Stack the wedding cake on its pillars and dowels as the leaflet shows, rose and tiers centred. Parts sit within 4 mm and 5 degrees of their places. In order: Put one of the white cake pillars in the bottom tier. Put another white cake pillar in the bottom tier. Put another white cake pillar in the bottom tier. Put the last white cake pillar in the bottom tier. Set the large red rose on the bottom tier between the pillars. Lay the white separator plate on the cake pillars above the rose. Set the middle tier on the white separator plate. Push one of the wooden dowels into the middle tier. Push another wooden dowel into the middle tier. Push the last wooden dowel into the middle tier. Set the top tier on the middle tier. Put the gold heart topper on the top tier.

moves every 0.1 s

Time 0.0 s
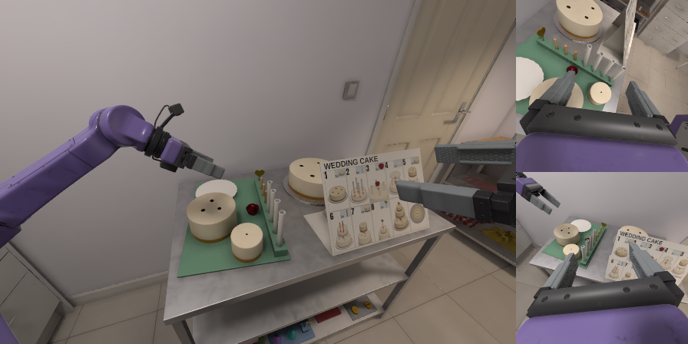C530 R561534310458537583580471553094e631557210 L474559357575559529547482414094e383566285

hold
R500498500 L500498500
R500494500e500494500 L500494500e500494500
R500488500e500488500 L500488500e500488500
R500481500e500481500 L500481500e500481500
R500475499e500477500 L500475499e500477500
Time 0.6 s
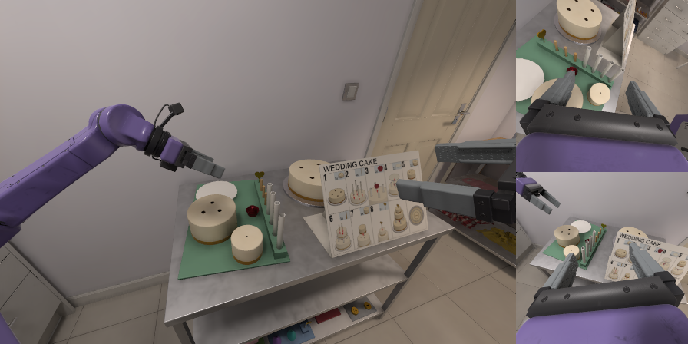C530 R561533310458537583580471553094e631557210 L474559357575559529547482414094e383566285

R500470500e499472501 L500469500e501473501
R500469500e499472501 L500469500e501472501
R500473500e500474500 L500473500e500474500
R500474500e500475500 L500475500e500474500
R500476500e500476500 L500476500e500475500
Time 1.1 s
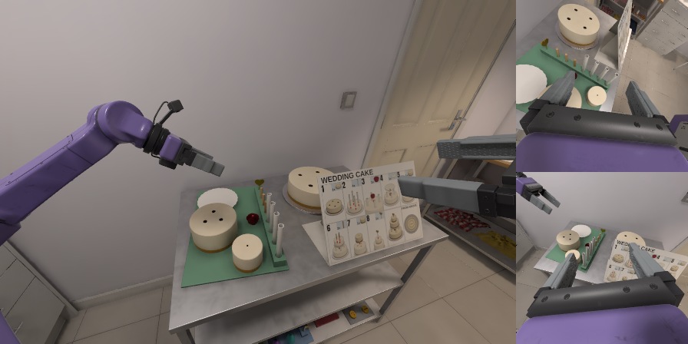C530 R561532310458538583580471553094e631556210 L474558357575559529547482414094e383565286

R500476500e500476500 L500476500e500476500
R500477500e500477499 L500477500e500477500
R500478500e500477500 L500478500e500477500
R500476500e500477500 L500476500e500476500
R500477500e500477500 L500476499e500477500
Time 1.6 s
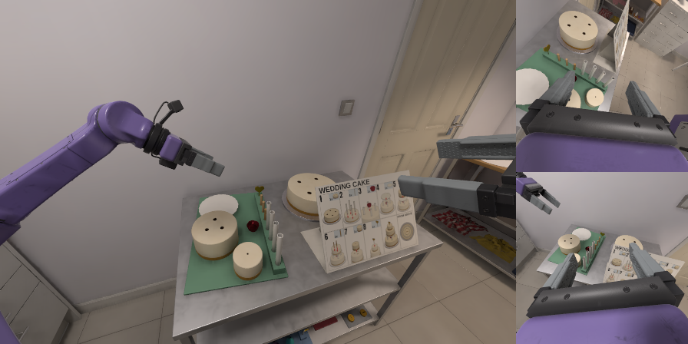C530 R561532310458538583580471553094e631556210 L474557357575559529547482414094e383565286

R500477499e500477500 L500477499e500477500
R500477499e500477500 L500477500e500477500
R500476500e500477500 L500477500e500476500
R500478500e500478500 L500478500e500477500
R500478500e500478500 L500478500e500478500
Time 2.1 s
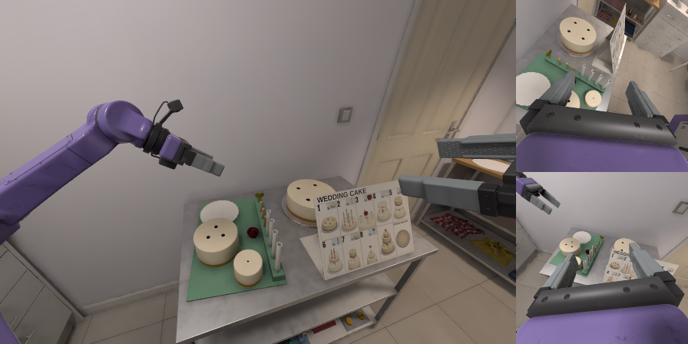C530 R561532310458538583580471553094e631556210 L474557357575559529547482414094e383565285

R500478500e500478500 L500478500e500478500
R500478500e500477500 L500478500e500478500
R500478500e501477500 L500478500e500477500
R500481500e501478498 L500481500e499478499
R500486500e501483498 L500486500e499483499
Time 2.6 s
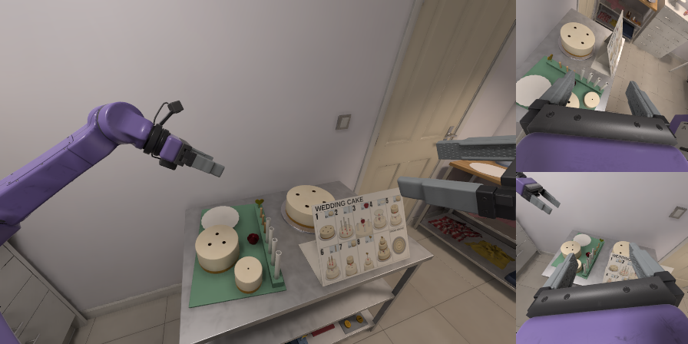C530 R561532310458537583580471553094e631556210 L474558357575559529547482414094e383566285

L500492500
L500497500
hold
hold
hold
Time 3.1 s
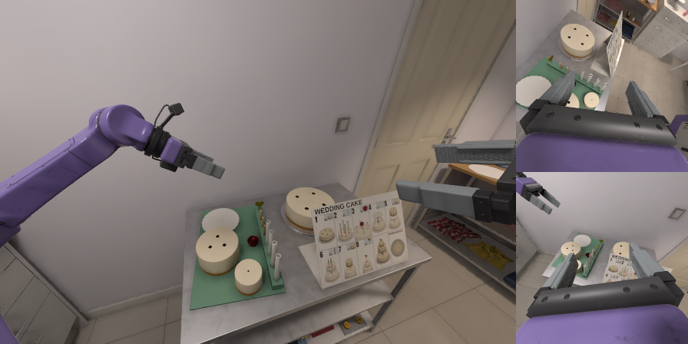C530 R561534310458538583580471553094e631557210 L474559357575559529547482414094e383566285

hold
B500500497
B500500490
B500500479
R502499499 B500500467
L502499500 B500500455
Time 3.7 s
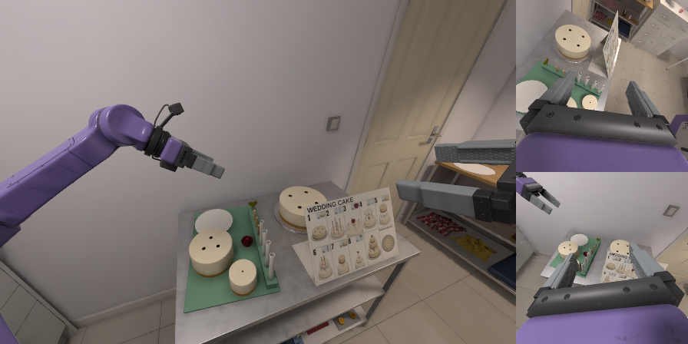C530 R561533310459538583580471553094e631557210 L474559357576559529547482414094e383566285

B500500446
L502500499 B500500438
L502500499 B500500431
R500500499 B500500425
B500500422
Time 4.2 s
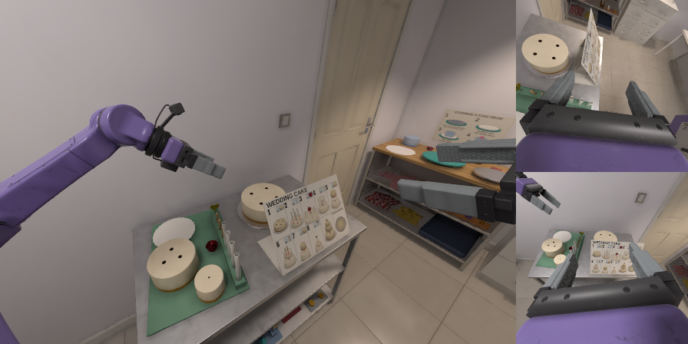C530 R561533309458537583580471553094e631557210 L474559357575559529547482414094e383566285

R501500499 B500500420
B500500419
B500500420
B500500423
B500500427
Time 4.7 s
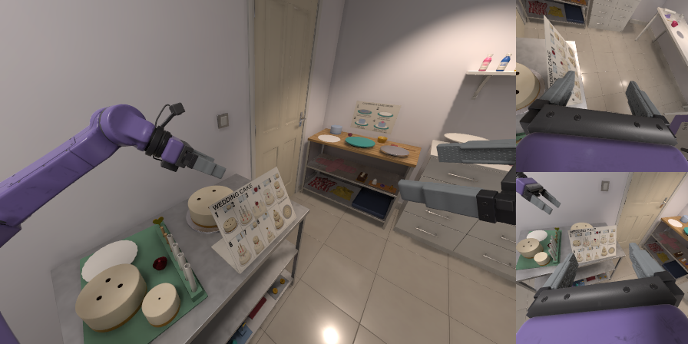C530 R562533309458537583580471553094e631557210 L474559357575559529547482414094e383566285

B500500433
B500500441
L499500500 B500500450
B500500460
R498500501 L498500500 B500500471
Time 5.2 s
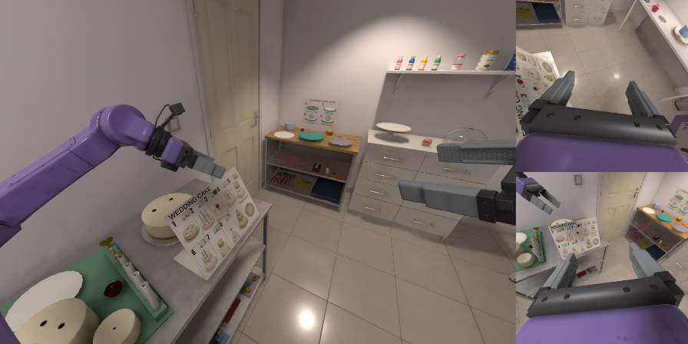C530 R562533309458537583580471553094e631557210 L474559357575559529547482414094e383566285

B500500482
L498500500 B501500493
L498500500 B508500499
B521500501
B535500501
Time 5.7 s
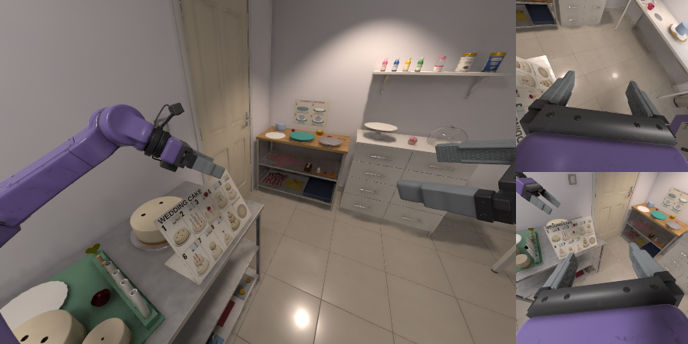C530 R561533310459537583580471553094e632557212 L474558357576558530547483414094e384566287

B546500500
B555500500
B561500500
B563500500
B561500500
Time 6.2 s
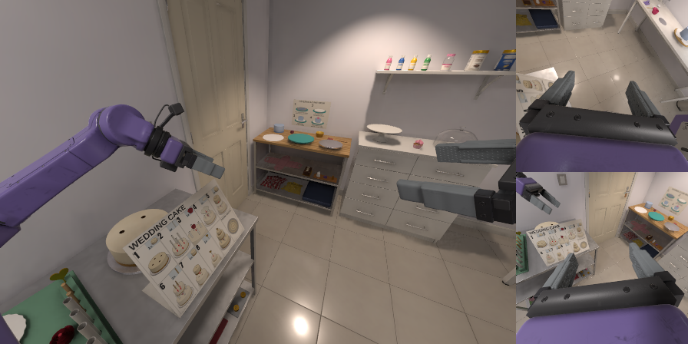C530 R561533310458538583580471553094e631557210 L474559357575559529547482414094e383566285

B556500500
B549500500
B538500500
B524500500
R498498495 B510500501
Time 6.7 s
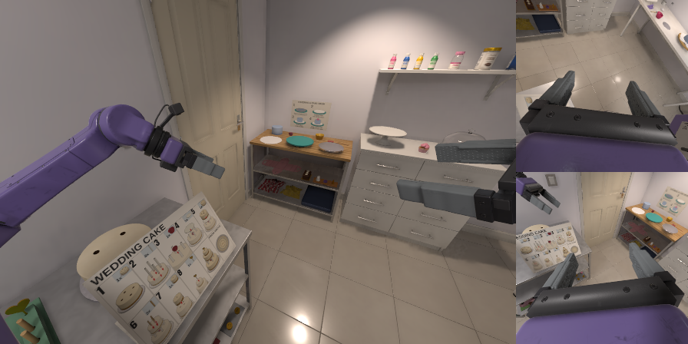C530 R561534309458538583580472553094e630556208 L474560357575559529547482414094e383566283

B502500504
L498497495 B499500510
B499500518
B500500525
L499501503 B500500532
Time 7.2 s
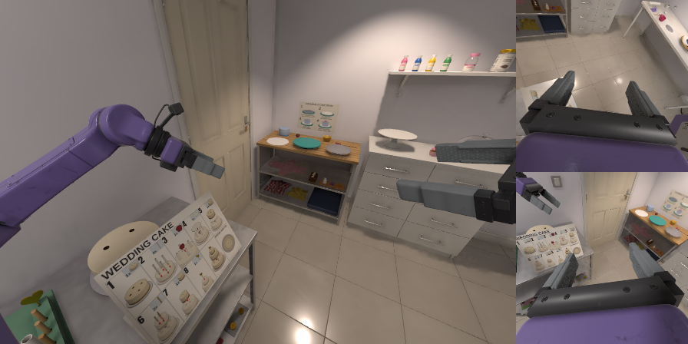C530 R561533310458537583580471553094e631557210 L474559357575559529547482414094e383566286

R499500501 B500500539
R498499499 L498499498 B500500546
B500500552
B500500558
B500500563
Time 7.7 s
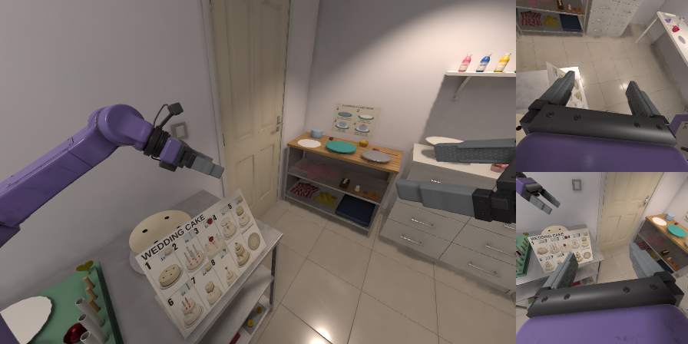C530 R561533310458537583580471553094e631556210 L473559357575559529547482414094e383566285

B500500568
L499500500 B500500572
B500500576
B500500579
R499500500 B500500582
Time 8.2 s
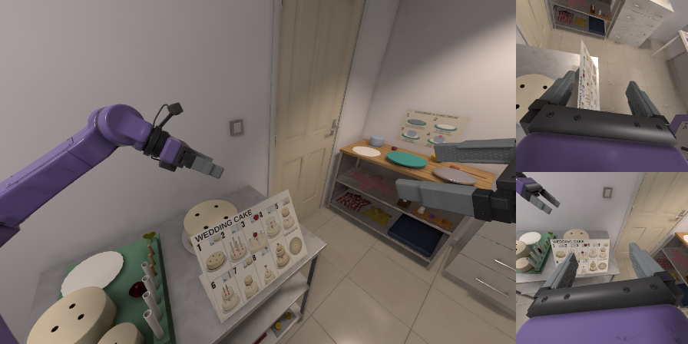C530 R561533310458537583580471553094e631556210 L473559357575559529547482414094e383566285

B500500585
L500500499 B500500586
B500500587
B500500587
B500500586
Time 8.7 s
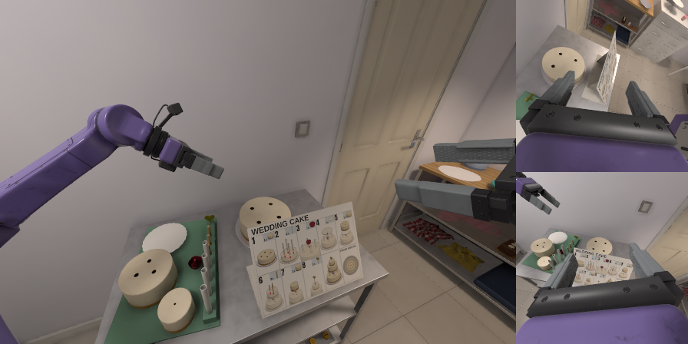C530 R561533310458538583580471553094e631556210 L473559357575559529547482414094e383566285

B500500585
B500500583
B500500581
B500500578
B500500575
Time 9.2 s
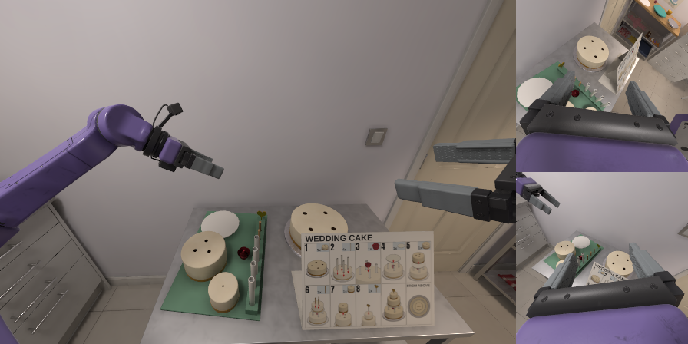C530 R561533310458538583580471553094e631556210 L473559357575559529547482414094e383566285

B500500570
B500500565
B500500560
B500500555
R501500499 B500500548
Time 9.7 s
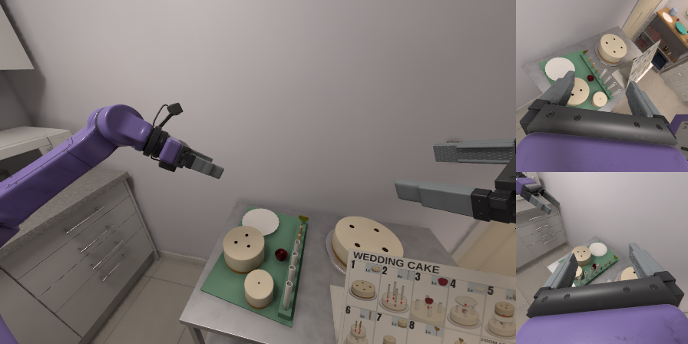C530 R561533310458538583580471553094e631556210 L473559357575559529547482414094e383566285

L501500500 B500500542
B500500535
B500500528
B500500521
L501499500 B500500514
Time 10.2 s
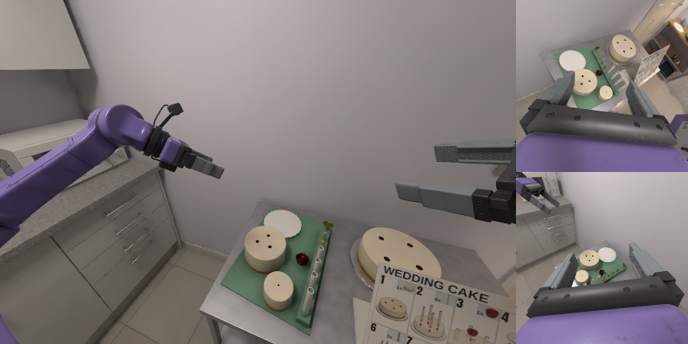C530 R561533310458538583580471553094e631556210 L473559357575559529547482414094e383566285

R502500499 L502499500
B507500501
B521500500
R501501503 B533500500
L502504508 B536500499
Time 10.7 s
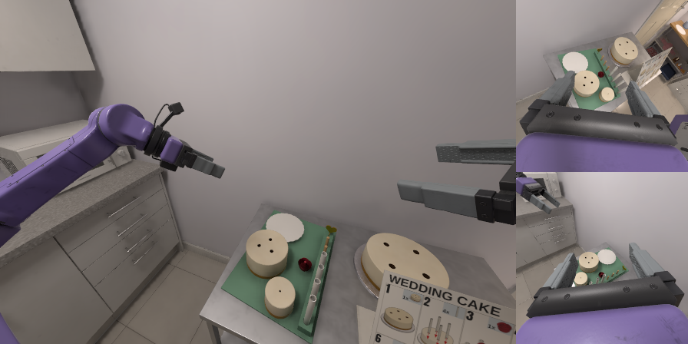C530 R561533310459537583580471553094e631557212 L474558357575558530547483414094e383566287

B528500499
B514500501
B503500512
B499500526
L497497494 B499500534
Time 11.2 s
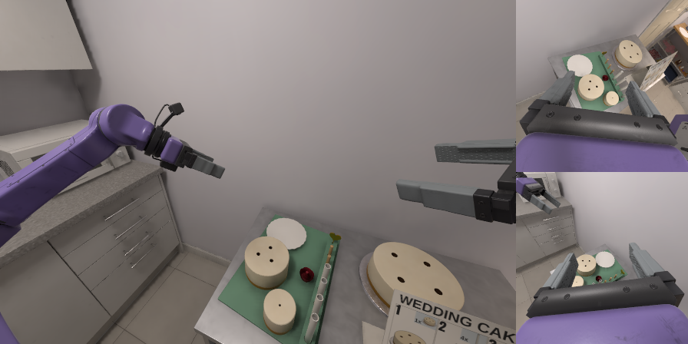C530 R561533310458537583580471553094e631557211 L474558357575559529547483414094e383566287

R499501505 B499500528
hold
R502501502
hold
hold
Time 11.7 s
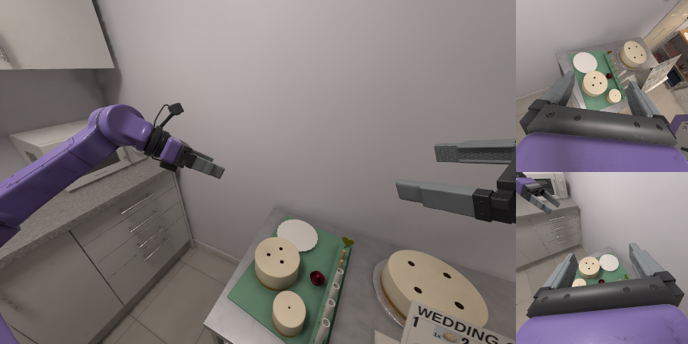C530 R561533310458538583580471553094e631557210 L474559357575559529547482414094e383566285

hold
R499500502
hold
hold
L501499499
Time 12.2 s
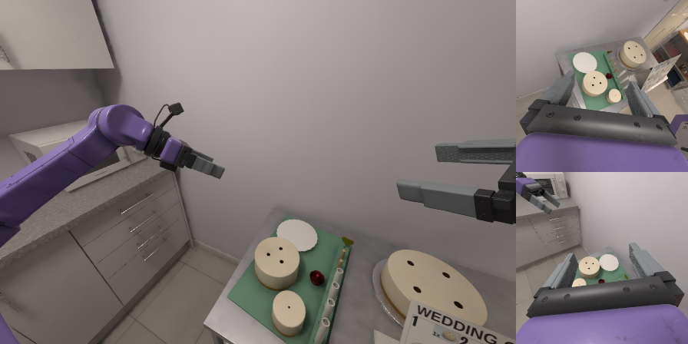C530 R561533310458538583580471553094e631557210 L474559357575559529547482414094e383566285

hold
hold
hold
R499512504497504501460 L506508504499498502500
R499525508494508502460 L514516508499496503500
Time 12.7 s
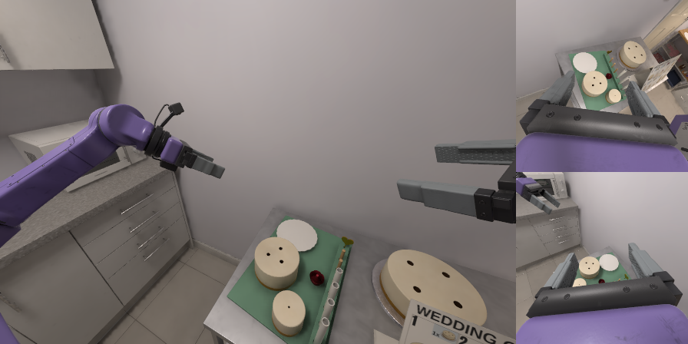C530 R561534310459538583580472552077e631557210 L474559357575559530548482414094e383566285

R499539513491512502463 L522525512498494505500
R500548517489515503500 L527529516498492506500
R499552518488517503500 L529533517497491507500
R499554518487517504500 L530535518497490508500
R498553517487517503500 L531536518497490508500
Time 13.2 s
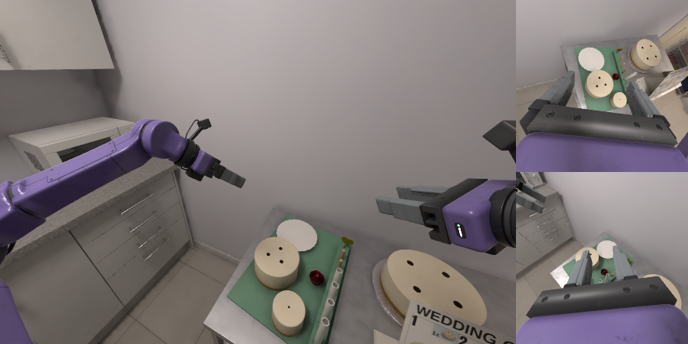C530 R561554317475550583591483537040e630553214 L485572364565567535559484421094e389560291

R498554516487517503500 L531536518498490508500
R498554516488517503500 L531536518498491508500
R498554516488517504500 L531536518498491508500
R498554516488517504500 L531536518497490508500
R498553516487517503500 L531536518497490508500
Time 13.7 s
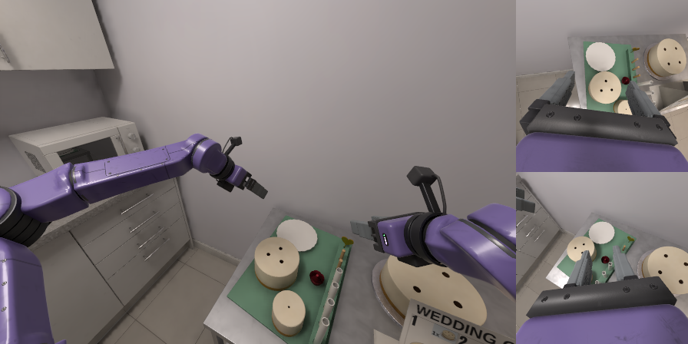C530 R560578324493565576599494515040e626547226 L499588372551576540571489431094e403551301

R498553516487518503500 L531535518498490508500
R498553515487517503500 L530535518498490508500
R497553515488517504500 L530534518498490507500
R497553515488517504500 L530534517498491507500
R497553514488517503500 L529532516498491507500
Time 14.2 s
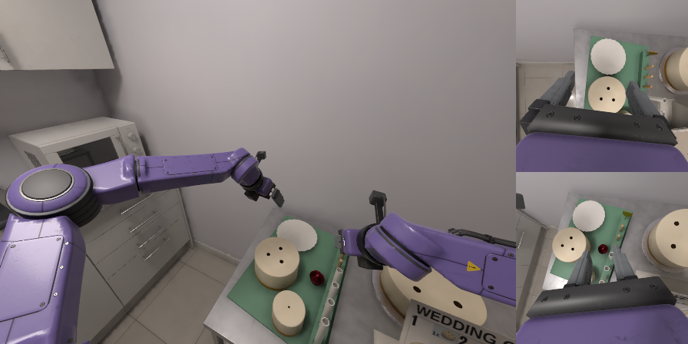C530 R559601331507578562599499489040e617544243 L512603380536583543582495442094e423548311

R497550513488516503500 L526530514498492507500
R497542511490513503500 L521524512498493505500
R498531508493510502500 L516518509499495504500
R498517504496506501500 L510510505
R499507501 L505504502500498501500
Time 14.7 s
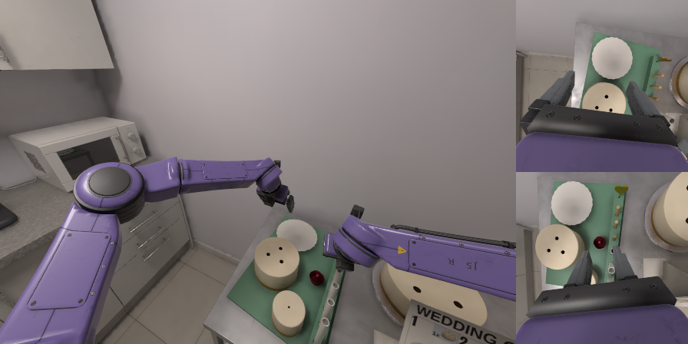C530 R557619336515587548596500470040e610547256 L521614385525587543587500450094e438550315

L501500500
hold
hold
B501500500
B507500500
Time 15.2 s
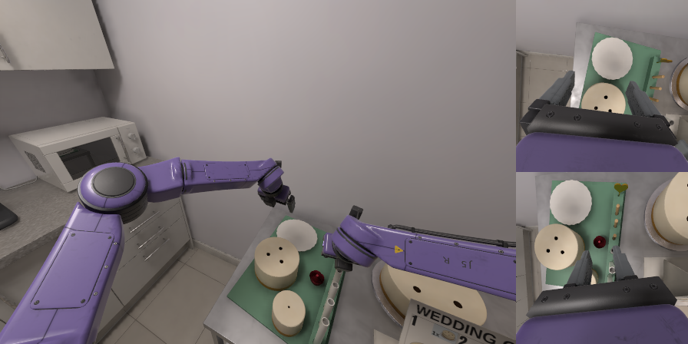C530 R557619336515587548595500470040e610547257 L521614385524587543587500451094e439550316

B514500500
B516500500
hold
hold
hold
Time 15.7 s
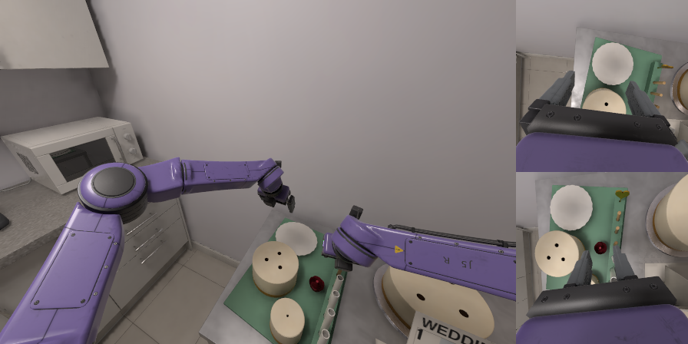C530 R557620335515587547595500470040e609547255 L521615385524587543587500451094e439550314

hold
hold
hold
hold
hold
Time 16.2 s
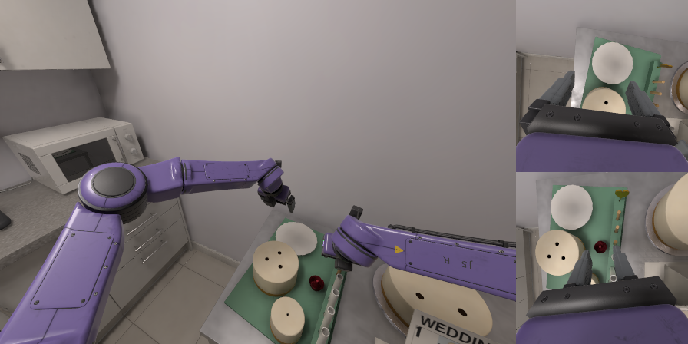C530 R557619336515587547595500470040e610547256 L521614385524587543587500451094e439550315

hold
R504507496
R509517496500501500500
R513525495
R513527493500502500500
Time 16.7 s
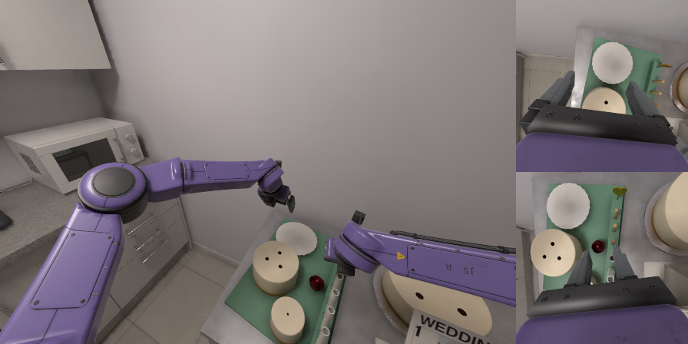C530 R560624335516587547595500469040e612549257 L521614385524587543587500451094e439550316

R512524493
R510520494
R506513496
hold
hold
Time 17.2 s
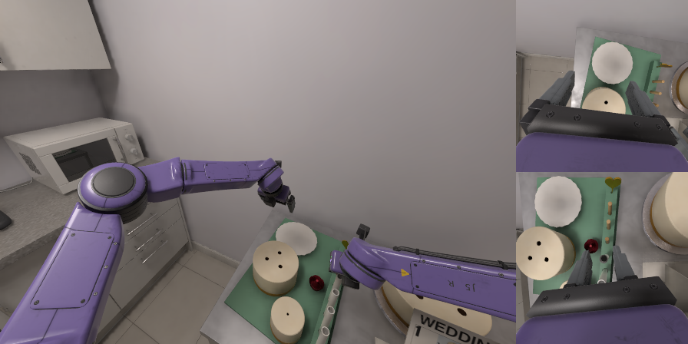C530 R564631333516587547595500468040e614552256 L521614385524587543587500451094e439550316

hold
hold
R500509500
R501520501
R501529501
R501531501
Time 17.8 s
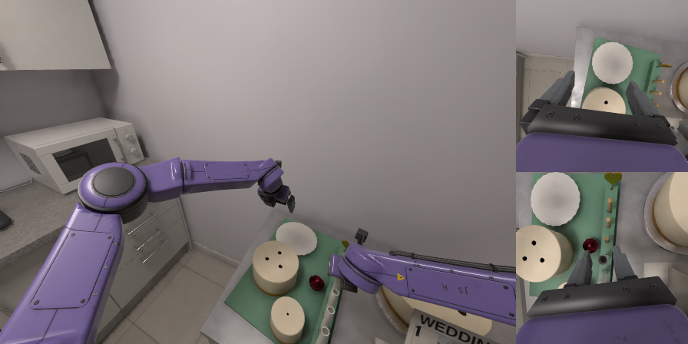C530 R564637333516587547595500468040e614555258 L521614385524587543587500451094e439550316

R501528501
R501524500
R501515500
hold
hold
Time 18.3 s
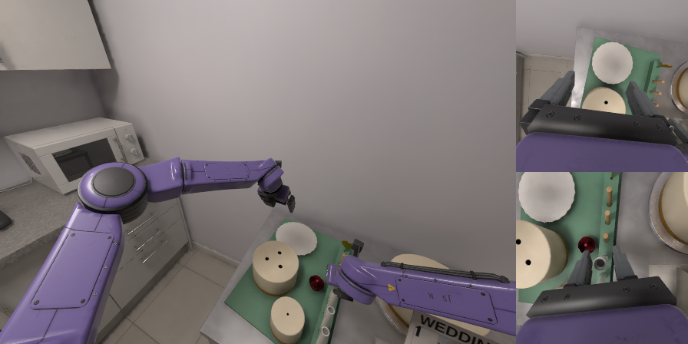C530 R564646333516587547595500468040e613559261 L521614385524587543587500451094e439550316

hold
R500500500501500500460
hold
hold
hold
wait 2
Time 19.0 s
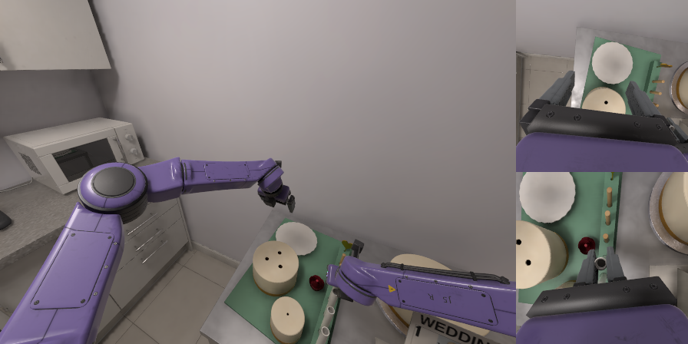C530 R564646333516586548595500468020e613559261 L521614385524587543587500451094e439550316

R500486500
R500471500
R504457501
R511454501499501500500
R528457504499502500500
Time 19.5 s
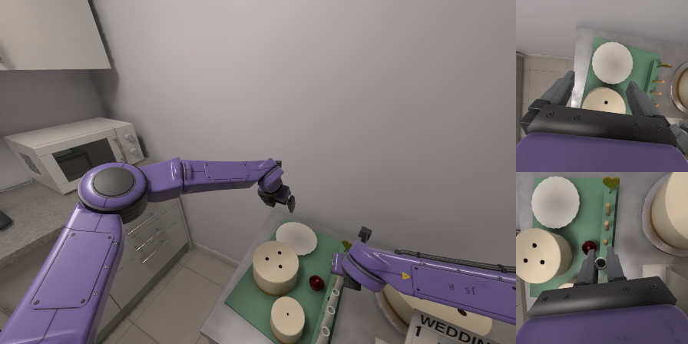C530 R567632334516586548595500468020e615554256 L521614385525587543587500451094e439550316

R545464506500504500500
R558472507500504500500
R564477506500505500500
R566482505500504500500
R566486504500504500500
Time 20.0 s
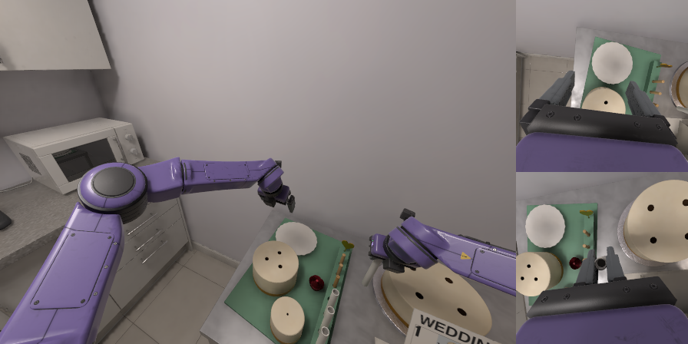C530 R592621336519587547593501462020e623553242 L521614385524587543587500451094e439550316

R566490503500504500500
R566491503500505500500
R567491503500505499500
R567490503500504499500
R567490503500504499500
